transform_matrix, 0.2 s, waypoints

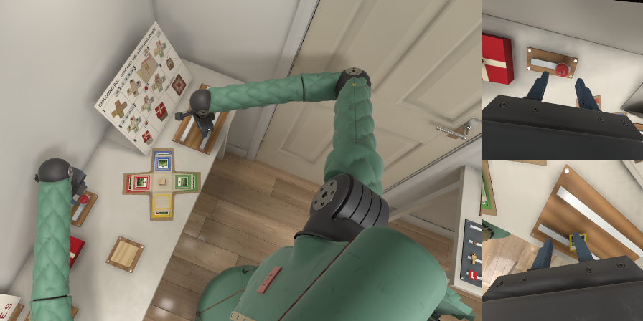R 583 -489 870, 0 -1 -100, 82 -58 1, 40. L 807 -40 890, 0 0 -100, 14 -99 0, 52. Base. Camera 270 60 2076, 9 -39 -92, -87 -48 12
right matrix: 0.576 0.818 0.003 0.583 0.818 -0.576 -0.007 -0.489 -0.005 0.007 -1.000 0.870; gripper: 0.040
left matrix: 0.991 0.137 0.002 0.807 0.137 -0.991 0.001 -0.040 0.002 -0.001 -1.000 0.890; gripper: 0.052
base: 0.000 0.000 0.000

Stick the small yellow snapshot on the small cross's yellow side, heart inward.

right matrix: 0.706 0.708 0.001 0.586 0.708 -0.706 0.002 -0.540 0.002 0.000 -1.000 0.864; gripper: 0.059
left matrix: 0.991 0.137 0.002 0.807 0.137 -0.991 0.001 -0.040 0.002 -0.001 -1.000 0.889; gripper: 0.051
